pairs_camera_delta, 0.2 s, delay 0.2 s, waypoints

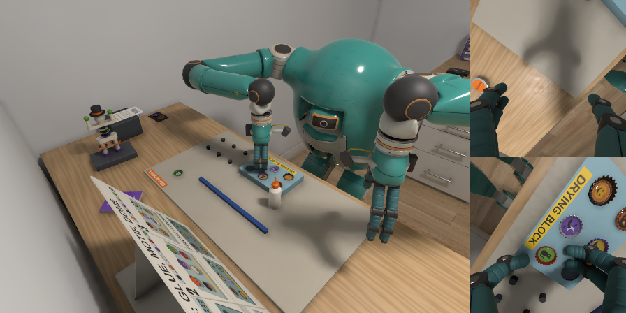R 85 17 869, 6 80 59, -12 60 -79, 49, tips 0 -34 130, 12 32 131, -12 32 131. L 281 102 559, 6 81 59, 24 -58 78, 126, tips 0 73 146, 12 -71 147, -12 -71 147. Base. Camera 557, -5 -81 -59

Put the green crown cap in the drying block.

R: position x=+0 y=-8 z=-6 rotation rx=+0.3 ry=-0.3 rz=-0.1 grip=+1 thumb thumb_x=+0 thumb_y=+0 thumb_z=+0 index index_x=+0 index_y=+0 index_z=+0 middle middle_x=+0 middle_y=+0 middle_z=+0 | L: position x=+0 y=+0 z=+1 rotation rx=-0.2 ry=+0.2 rz=+0.3 thumb thumb_x=+0 thumb_y=+0 thumb_z=+0 index index_x=+0 index_y=+0 index_z=+0 middle middle_x=+0 middle_y=+0 middle_z=+0 | base forward=+0 left=+0 turn_left=+0.0
